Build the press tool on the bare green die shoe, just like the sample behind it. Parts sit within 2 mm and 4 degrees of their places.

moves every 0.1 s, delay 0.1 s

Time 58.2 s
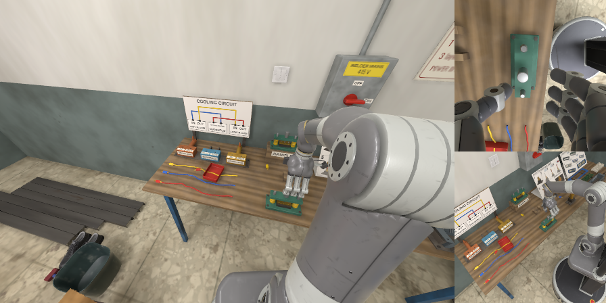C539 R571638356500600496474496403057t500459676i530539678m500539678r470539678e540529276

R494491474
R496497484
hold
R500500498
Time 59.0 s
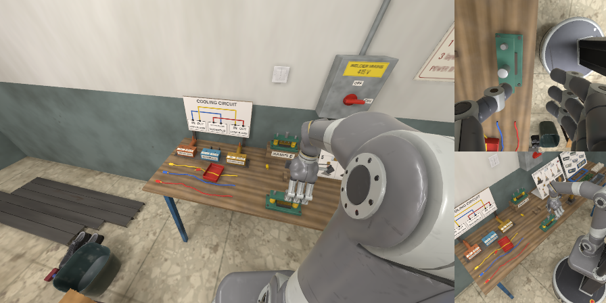C539 R568635346500600496474496403057t500459676i530539678m500539678r470539678e536528264

hold
hold
hold
hold
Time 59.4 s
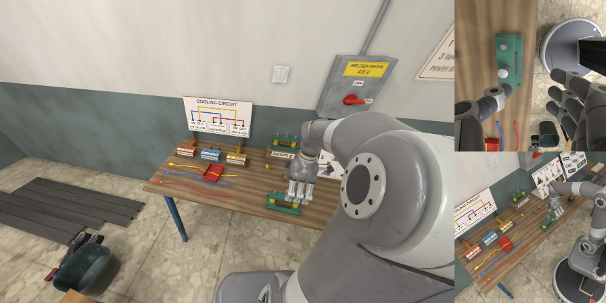C539 R568635346500600495474496403057t500459676i530539678m500539678r470539678e536528264

done
